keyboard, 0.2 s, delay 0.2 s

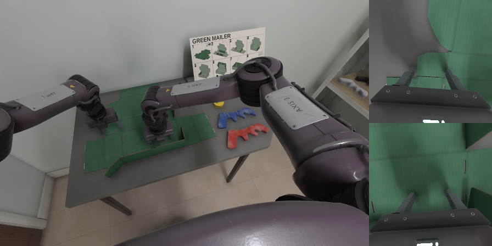R -109 633 389, -6 98 20, 95 0 31, 80. L -344 629 442, 2 100 10, 95 -5 31, 80. Base. Head -17 53. Camera 649, 0 80 60, 100 0 0

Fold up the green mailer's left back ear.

L> d6 r5 w2
